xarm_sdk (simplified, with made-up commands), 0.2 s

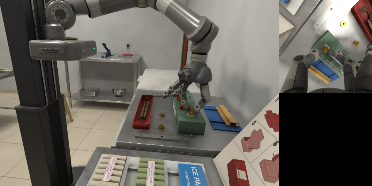R 644 -141 106, 0 0 -100, -68 74 0, 16, tips 0 -21 176, 30 125 157, 0 18 177, -30 122 159. Base. Camera 499 -794 366, -10 94 -32, 99 11 3
arm.set_servo_cartesian([643.6, -141.0, 105.9, 180.0, -0.3, -137.5])
arm.set_gripper_position(91)
arm.move_thumb(0.0, -21.1, 176.1)
arm.move_index(30.3, 124.9, 156.7)
arm.move_middle(0.0, 18.4, 177.4)
arm.move_ring(-30.3, 122.4, 159.1)
base.move(0.0, 0.0, 0.0)

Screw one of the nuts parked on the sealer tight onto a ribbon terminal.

arm.set_servo_cartesian([643.7, -140.9, 108.8, 180.0, -0.3, -117.5])
arm.set_gripper_position(42)
arm.move_thumb(0.0, -15.1, 174.1)
arm.move_index(30.3, 121.9, 158.7)
arm.move_middle(0.0, 12.4, 175.4)
arm.move_ring(-30.3, 123.4, 158.1)
